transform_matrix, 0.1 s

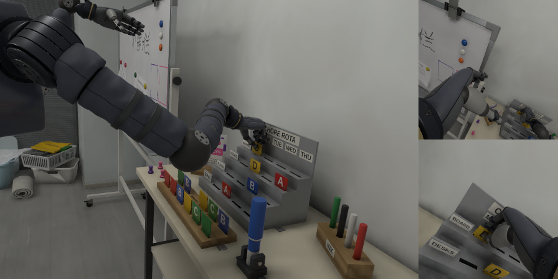R 717 -366 175, 40 -18 -90, 79 -43 44, 0, tips 15 40 124, 23 53 126, 6 53 125, -10 42 56, -22 41 51. L 580 111 539, 25 -83 -49, -97 -20 -15, 96, tips 15 12 123, 21 -106 124, 4 -106 125, -13 -107 122, -28 -104 102. Base. Camera -267 -816 468, 81 53 -26, 56 -82 7
right matrix: 0.469 0.787 0.399 0.717 0.883 -0.433 -0.184 -0.366 0.028 0.439 -0.898 0.175; gripper: 0.000; thumb: 0.015 0.040 0.124; index: 0.023 0.053 0.126; middle: 0.006 0.053 0.125; ring: -0.010 0.042 0.056; little: -0.022 0.041 0.051
left matrix: -0.026 -0.968 0.251 0.580 -0.512 -0.203 -0.835 0.111 0.859 -0.150 -0.490 0.539; gripper: 0.096; thumb: 0.015 0.012 0.123; index: 0.021 -0.106 0.124; middle: 0.004 -0.106 0.125; ring: -0.013 -0.107 0.122; little: -0.028 -0.104 0.102
base: 0.000 0.000 0.000

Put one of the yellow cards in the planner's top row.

right matrix: 0.469 0.787 0.401 0.716 0.883 -0.432 -0.185 -0.365 0.027 0.440 -0.897 0.173; thumb: 0.015 0.050 0.121; index: 0.022 0.047 0.123; middle: 0.006 0.047 0.122; ring: -0.010 0.043 0.055; little: -0.021 0.041 0.051
